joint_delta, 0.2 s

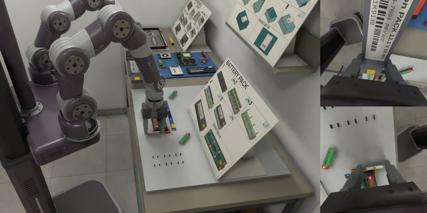R joints 4 1 49 107 -12 26 -58, 339 -230 46, -4 -9 -100, -90 43 0, 59. L joints 2 32 23 82 22 55 -132, 473 132 87, -15 -31 -94, 90 -43 0, 59. Torso joints 687. Base. Camera -123 -879 781, 48 63 -61, 82 -58 4

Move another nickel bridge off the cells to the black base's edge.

R474508468479550537478500 L500500500499500500500490 B500500500
